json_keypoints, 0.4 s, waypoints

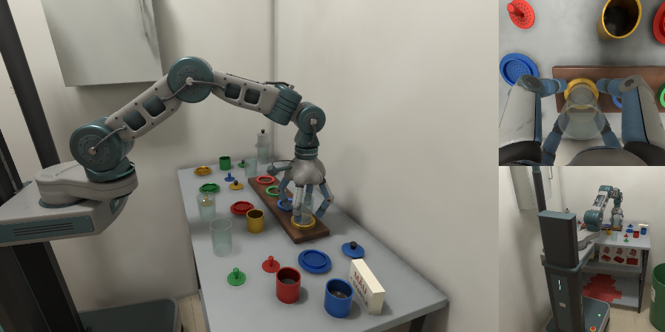R 701 -123 72, 0 0 -100, 59 81 0, 71, tips 0 -45 157, 45 0 158, 0 45 158, -45 0 158. Camera 453 -749 486, 14 91 -39, 99 -17 -3
{"arm": {"points": [701.3, -123.2, 192.5, 674.3, -159.6, 72.4, 728.1, -86.2, 72.6], "thumb": [0.0, -45.5, 157.2], "index": [44.8, 0.0, 157.8], "middle": [0.0, 44.6, 157.9], "ring": [-44.9, 0.0, 158.0]}}

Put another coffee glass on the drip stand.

{"arm": {"points": [701.8, -122.7, 204.3, 673.9, -160.6, 84.5, 728.6, -85.2, 84.2], "thumb": [0.0, -45.7, 157.2], "index": [45.5, 0.0, 157.7], "middle": [0.0, 46.2, 157.8], "ring": [-46.2, 0.0, 157.9]}}
